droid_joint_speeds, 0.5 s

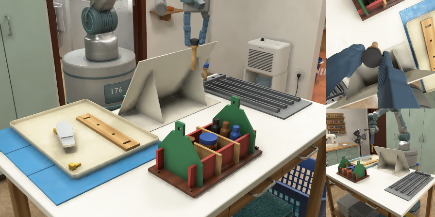R joints -3 23 89 -3 65 -140, 603 19 1194, 5 -5 -100, -59 -81 1, 28. Torso joints 264. Base. Camera 1523 -845 1513, -71 57 -41, 63 78 -1

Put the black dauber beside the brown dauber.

[0.29, 0.42, -0.44, 0.04, -0.01, -0.41, 1.00, 0.000, 0.000, 0.000, 0.000]
